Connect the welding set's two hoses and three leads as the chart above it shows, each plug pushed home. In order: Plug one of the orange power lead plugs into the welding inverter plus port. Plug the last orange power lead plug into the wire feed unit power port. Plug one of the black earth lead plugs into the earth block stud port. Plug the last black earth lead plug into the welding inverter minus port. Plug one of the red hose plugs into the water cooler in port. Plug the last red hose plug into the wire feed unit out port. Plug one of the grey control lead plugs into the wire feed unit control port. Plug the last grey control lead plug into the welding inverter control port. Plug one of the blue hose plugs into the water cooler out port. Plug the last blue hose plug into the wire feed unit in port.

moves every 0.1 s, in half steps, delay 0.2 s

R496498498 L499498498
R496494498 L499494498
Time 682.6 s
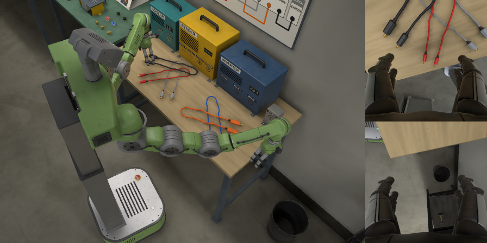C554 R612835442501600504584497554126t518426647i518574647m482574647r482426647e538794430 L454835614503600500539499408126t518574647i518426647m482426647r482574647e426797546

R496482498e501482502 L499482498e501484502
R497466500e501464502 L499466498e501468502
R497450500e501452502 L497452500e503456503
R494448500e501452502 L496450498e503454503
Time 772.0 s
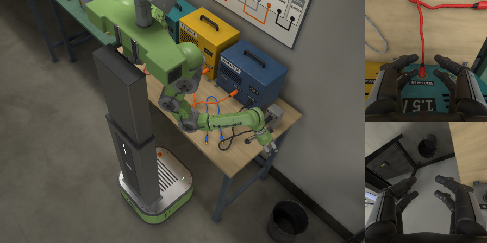C554 R620839455548587490477524594036t518474647i518526646m482526646r482474646e519811475 L471844670500600508426495567032t518524647i518476646m482476646r482524646e456794591

L449494494532450483500
L447496495526448481500
L445496495520446478500
L440496494513444480500
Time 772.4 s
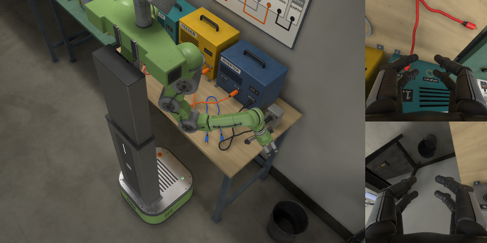C554 R620839455548587490477523594036t518474647i518526646m482526646r482474646e519811475 L461840669503594533408490537031t518523647i518476646m482476646r482524646e450803575

L439498495505442480500
L440502497494442480500
L442506498485444481500
L445510501478448483500
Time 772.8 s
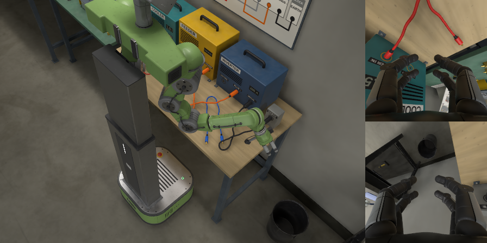C554 R620839455548587490477523594036t518474647i518526646m482526646r482474646e519811475 L450840668501590543400502498031t518523647i518476646m482476646r482523646e447807568

L446514502471448484500
Re500502500 L449516502467450486500e483464563
L452518499464452489500
L456528500464456494500
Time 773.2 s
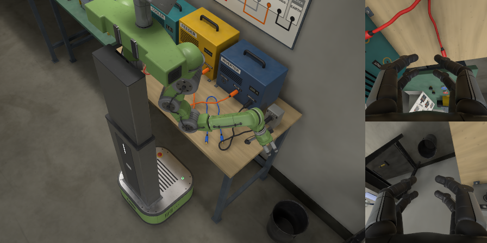C554 R620839455548587490477523594036t518474647i518526646m482526646r482474646e519811475 L438842668499596529410511459031t518523647i518476646m482476646r482523646e444805577

L462540500467460497500
L476548500480474498500
L489546498
L498528496
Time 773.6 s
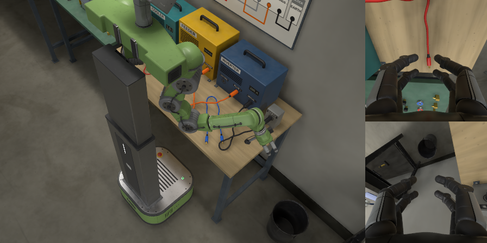C554 R620839455549587490477523594036t518474647i518526646m482526646r482474646e519812475 L429849668499600504428502430031t518523647i518476646m482476646r482523646e441798590

L500506497
hold
hold
L500500497500500500500
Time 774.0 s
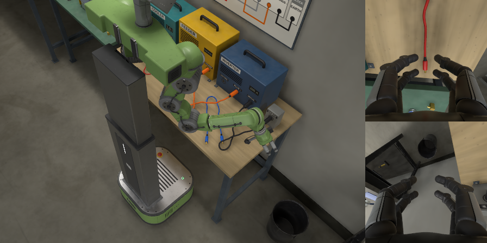C554 R619838455549587490477523594036t518474647i518526646m482526646r482474646e519812475 L428855668499600501432500427031t518523647i518476646m482476646r482523646e440799591

hold
L499498499
hold
Re503510500 L499498499e500508503
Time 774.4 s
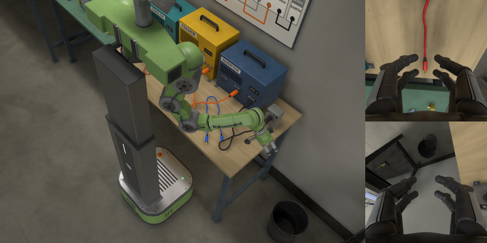C554 R620839455548587490477523594036t518474647i518526646m482526646r482474646e519812475 L428855668499600501432500427031t518523647i518476646m482476646r482523646e440799591

L493508507500498500500
L487516518500496500500
L484516523
L487516518500496500500
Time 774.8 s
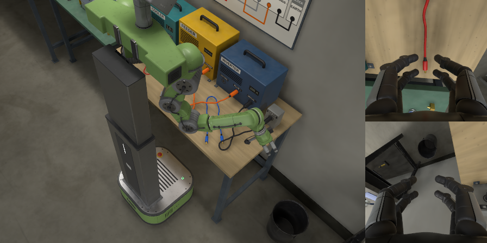C554 R619839455548587490477523594036t518474647i518526646m482526646r482474646e519813475 L427856668499600501432500427031t518523647i518476646m482476646r482523646e440800592

L491508510
hold
hold
hold
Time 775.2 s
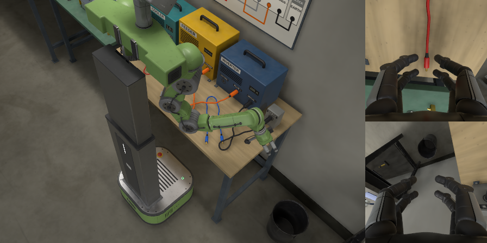C554 R619838455549587490477524594036t518474647i518526646m482526646r482474646e519813475 L425859673499600500434500425031t518523647i518476646m482476646r482523646e438798596

hold
hold
L498520496
L498540496
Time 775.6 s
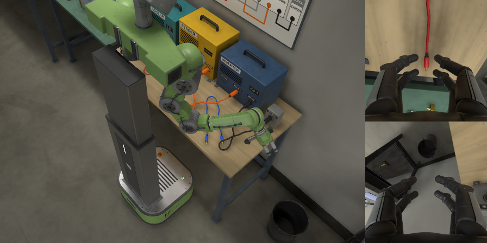C554 R619839455548587490477523594036t518474647i518526646m482526646r482474646e519813475 L425859672499600501434500425031t518523647i518476646m482476646r482523646e438799596

L498552496
L499550499
L500544497
L500532497
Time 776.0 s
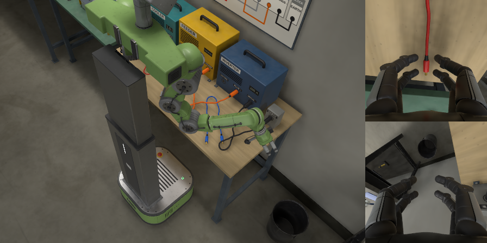C554 R619838455548587490477523594036t518474647i518526646m482526646r482474646e519813475 L424866672499600500434500425031t518523647i518476646m482476646r482523646e438800596

L500516497
hold
hold
hold
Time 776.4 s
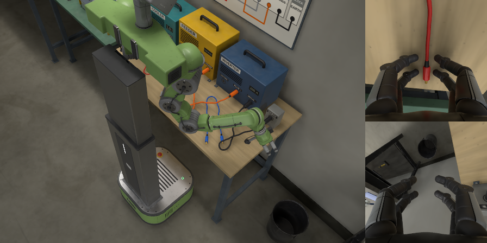C554 R619838455549587490477523594036t518474647i518526646m482526646r482474646e519813475 L424873672499600500434500425031t518523647i518477646m482476646r482523646e438801597

Lt500497500i500502500m500502500r500498500
Lt500495500i500504500m500504500r500496500
Lm500504500r500496500
Lt500495500i500504500m500504500r500496500
Lt500495500i500504500m500504500r500496500
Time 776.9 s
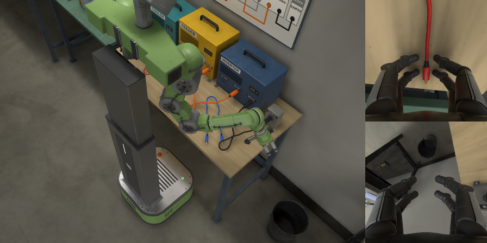C554 R620839455548587490477523594036t518474647i518526646m482526646r482474646e519813475 L424873672499600501434500425026t518521647i518479646m482479646r482521646e438801597

Lt500495500i500504500m500504500r500496500
Lt500495500i500504500m500504500r500496500
Lt500495500i500504500m500504500r500496500
Lt500495500i500504500m500505500r500496500
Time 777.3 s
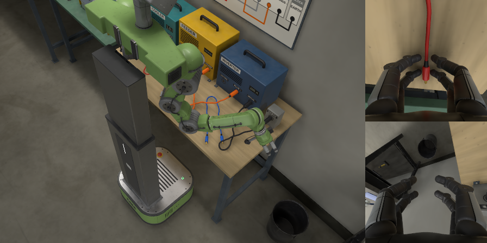C554 R620839455548587490477523594036t518474647i518526646m482526646r482474646e519813475 L424873672499600500434500425017t518516647i518483646m482483646r482516646e438801597

Lt500494500i500504500m500499500r500501500
Lt500494500i500504501m500499500r500501500
Lt500494500i500504501
Lt500494500i500505500
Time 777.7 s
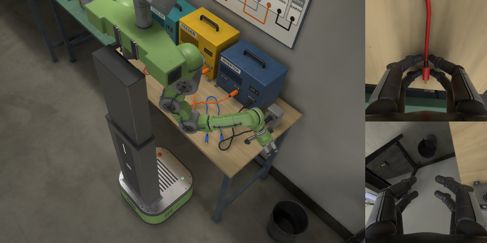C554 R620839455548587490477523594036t518474647i518526646m482526646r482474646e519813475 L424873672499600500434500425007t518511647i518488646m482484647r482516647e438801597

Lt500492499i500507500
Lt500491498i500507499
Lt500490495i500511495m500509497r500492497
Lt500477488i500528484m500526488r500474488
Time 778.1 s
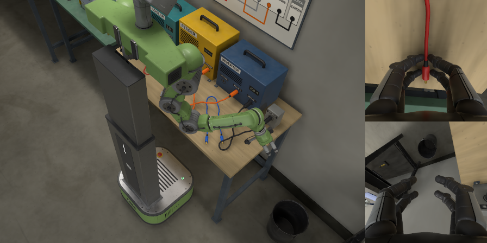C554 R620839454548587490477523594036t518474647i518526646m482526646r482474646e519813475 L424872672499600501434500425004t518510649i518489648m482484647r482516647e438801597

Lt500467479i500541471m500539476r500461476
Lt500464476i500545466m500542471r500458471
hold
hold
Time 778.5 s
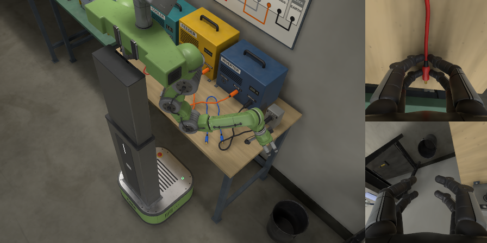C554 R619839455548587490477523594036t518474647i518526646m482526646r482474646e519813475 L424872672499600500434500425003t518509648i518490647m482487646r482513646e438801597

L503478497503502500500
L508448494506506500500
L517416491511514502500
L529400480517524502500
L540394471521532503500r500459472
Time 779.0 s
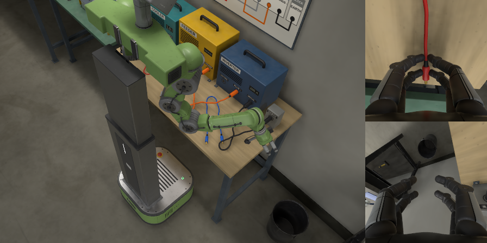C554 R619838455548587490477524594036t518474647i518526646m482526646r482474646e519813475 L425866672499600503432502427003t518509648i518490647m482487646r482513646e439802595

L551398465526538505500
L558406464527542506500
L562412462527544506500
L565420462529544507500
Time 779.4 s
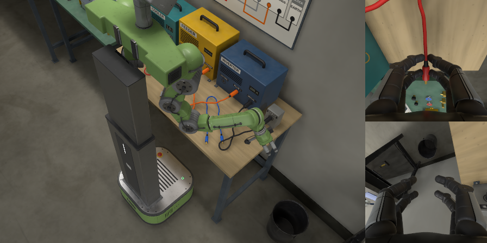C554 R619838455549587490477524594036t518474647i518526646m482526646r482474646e519813475 L434845667499598520416510446003t518509648i518490647m482487646r482513646e442804582

L569426460527546509500
L573436462523548510500
L576446464520550513500
L578460468513550515500
